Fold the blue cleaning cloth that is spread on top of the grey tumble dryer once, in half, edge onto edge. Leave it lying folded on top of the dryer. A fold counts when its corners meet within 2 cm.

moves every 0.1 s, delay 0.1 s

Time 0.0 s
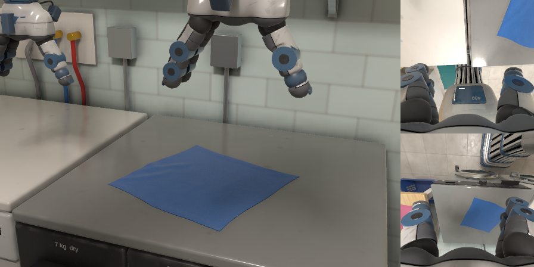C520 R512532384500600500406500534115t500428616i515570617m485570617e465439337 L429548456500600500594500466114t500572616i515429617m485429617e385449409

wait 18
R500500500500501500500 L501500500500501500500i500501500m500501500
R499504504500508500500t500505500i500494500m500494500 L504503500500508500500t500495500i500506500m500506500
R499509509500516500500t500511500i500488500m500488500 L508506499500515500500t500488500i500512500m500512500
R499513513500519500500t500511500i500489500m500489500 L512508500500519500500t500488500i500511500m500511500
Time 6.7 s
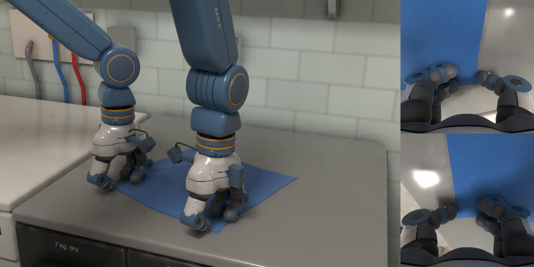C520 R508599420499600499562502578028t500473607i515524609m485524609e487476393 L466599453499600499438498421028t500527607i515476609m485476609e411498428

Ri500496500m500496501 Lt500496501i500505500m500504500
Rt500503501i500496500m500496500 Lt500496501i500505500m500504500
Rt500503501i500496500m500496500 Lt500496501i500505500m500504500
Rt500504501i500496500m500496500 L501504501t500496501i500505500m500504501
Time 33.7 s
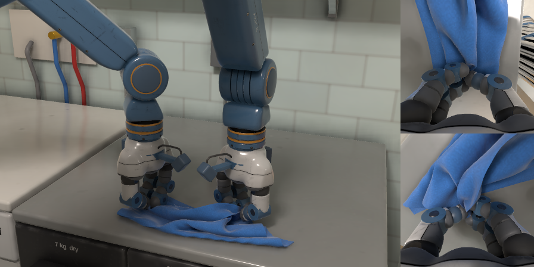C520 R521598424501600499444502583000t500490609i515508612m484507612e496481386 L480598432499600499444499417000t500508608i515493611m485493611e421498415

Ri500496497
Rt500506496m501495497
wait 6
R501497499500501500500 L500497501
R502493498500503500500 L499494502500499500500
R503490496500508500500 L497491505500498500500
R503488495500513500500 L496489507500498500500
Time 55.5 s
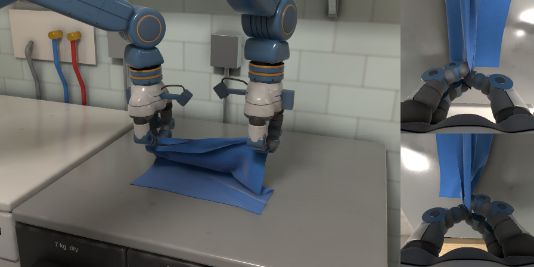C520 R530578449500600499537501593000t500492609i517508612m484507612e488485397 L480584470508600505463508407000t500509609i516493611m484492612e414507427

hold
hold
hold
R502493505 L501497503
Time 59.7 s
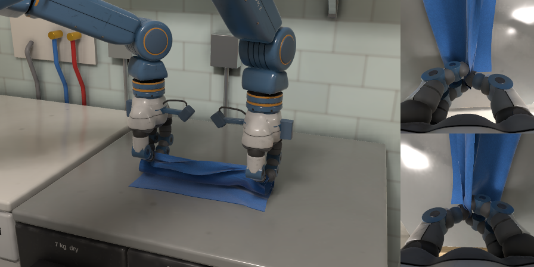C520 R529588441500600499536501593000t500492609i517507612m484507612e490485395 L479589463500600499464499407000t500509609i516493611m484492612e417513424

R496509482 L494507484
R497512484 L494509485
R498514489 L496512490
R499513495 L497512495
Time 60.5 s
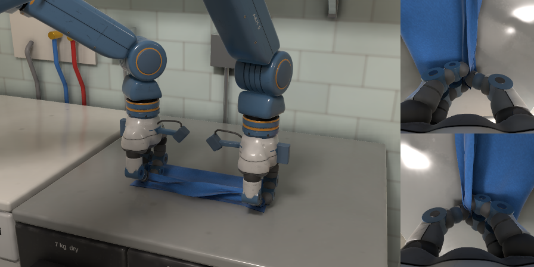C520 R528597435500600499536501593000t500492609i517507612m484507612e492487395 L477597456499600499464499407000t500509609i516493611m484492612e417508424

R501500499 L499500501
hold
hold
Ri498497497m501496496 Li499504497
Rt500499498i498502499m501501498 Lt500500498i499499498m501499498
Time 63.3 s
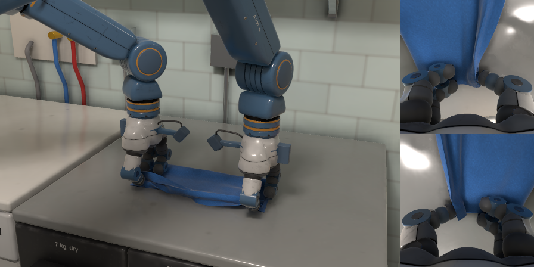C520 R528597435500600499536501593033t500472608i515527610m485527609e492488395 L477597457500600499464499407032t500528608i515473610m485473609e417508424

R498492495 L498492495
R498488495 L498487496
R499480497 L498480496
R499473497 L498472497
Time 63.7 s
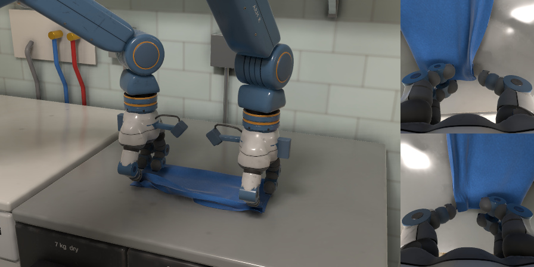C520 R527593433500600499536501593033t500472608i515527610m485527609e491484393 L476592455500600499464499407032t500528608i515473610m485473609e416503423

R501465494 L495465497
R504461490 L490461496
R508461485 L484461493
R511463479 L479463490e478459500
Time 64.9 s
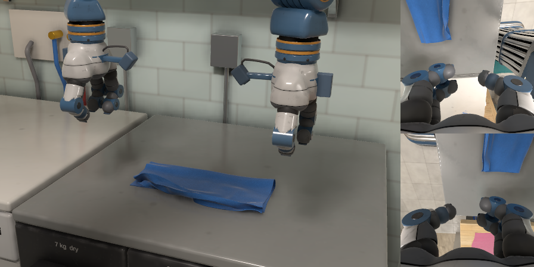C520 R536562413500600499536501593033t500472608i515527610m485527609e489462373 L457562446500600499464499407032t500528608i515473610m485473609e398465420

hold
hold
hold
hold
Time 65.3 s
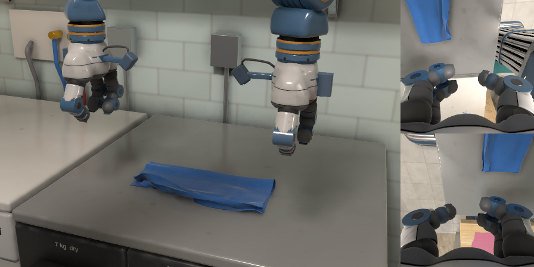C520 R536562413500600499536501593033t500472608i515527610m485527609e489462374 L457562446500600499464499407032t500528608i515473610m485473609e398466420

hold
hold
hold
hold
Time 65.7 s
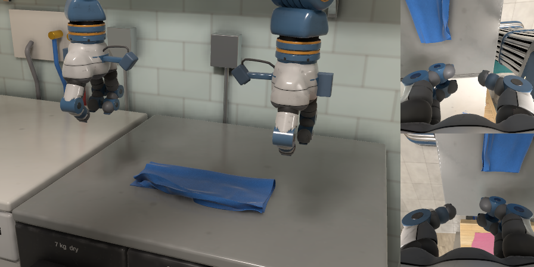C520 R536562413500600499536501593033t500472608i515527610m485527609e489462374 L457562446500600499464499407032t500528608i515473610m485473609e398466420

done
